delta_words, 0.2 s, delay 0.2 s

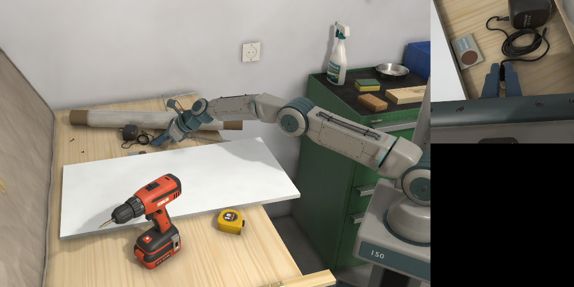R -216 809 1332, -79 61 10, 12 0 99, 8. Camera 830, 0 52 85, 100 0 0

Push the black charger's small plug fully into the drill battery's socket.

R right 61 up 53 near 41 ccw 6 close 8
